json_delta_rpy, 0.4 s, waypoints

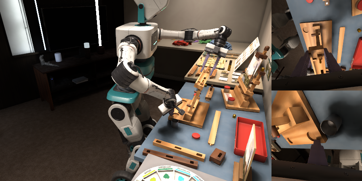R 291 -184 29, 2 65 -76, -72 -52 -46, 0. L 474 14 239, -29 -32 -90, 95 -20 -23, 47. Base. Camera 353 -1219 669, -24 87 -43, 97 26 -1

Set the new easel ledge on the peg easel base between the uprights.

{"right": {"position": {"x": 0.1, "y": 0.0, "z": -9.2}, "rotation": {"roll": -0.6, "pitch": 0.1, "yaw": 0.0}}, "left": {"position": {"x": -10.4, "y": 1.8, "z": -47.0}, "rotation": {"roll": -0.3, "pitch": 0.3, "yaw": -0.1}, "grip": 0.28}}
